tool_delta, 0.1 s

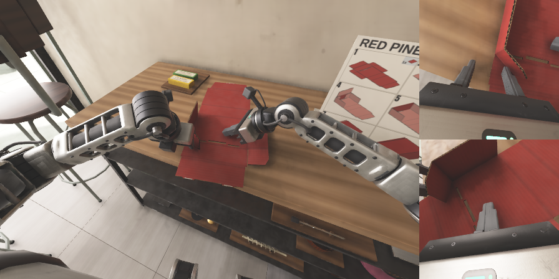R 58 375 386, -62 68 39, 52 -1 85, 0. L -87 371 332, 8 90 43, 98 0 -19, 56. Base. Head 11 47. Camera 1253, 0 73 68, 100 0 0

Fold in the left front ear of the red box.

R484499511501495501501 L517517510500500500496 B500500500
